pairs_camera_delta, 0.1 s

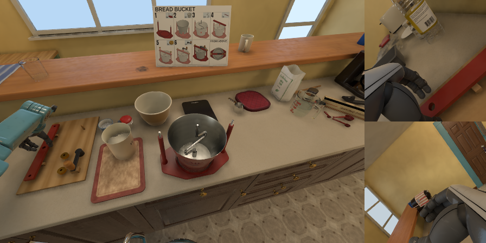R 483 -212 290, 8 -61 79, 100 6 -6, 40, tips 15 19 124, 21 74 125, 4 74 125. L -630 110 655, 0 70 72, 97 -17 16, 46, tips 15 -17 124, 24 -78 125, 7 -77 125. Base. Head 5 46. Camera 590, 0 -70 -72

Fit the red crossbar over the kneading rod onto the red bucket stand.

R: position x=+0 y=+0 z=+0 thumb thumb_x=+0 thumb_y=+1 thumb_z=+0 index index_x=+0 index_y=+0 index_z=+0 middle middle_x=+0 middle_y=+0 middle_z=+0 | L: position x=+0 y=+7 z=+7 rotation rx=+0.1 ry=-0.1 rz=+0.1 thumb thumb_x=+0 thumb_y=+0 thumb_z=+0 index index_x=+0 index_y=+0 index_z=+0 middle middle_x=+0 middle_y=+0 middle_z=+0 | base forward=+0 left=+0 turn_left=+0.0
